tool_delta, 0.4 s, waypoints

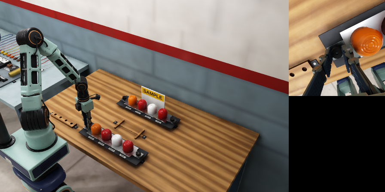R -342 1123 1264, 0 100 1, 68 1 -74, 26. Base. Camera 1190, 0 59 81, 100 1 0

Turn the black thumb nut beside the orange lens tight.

R500500500500500500494
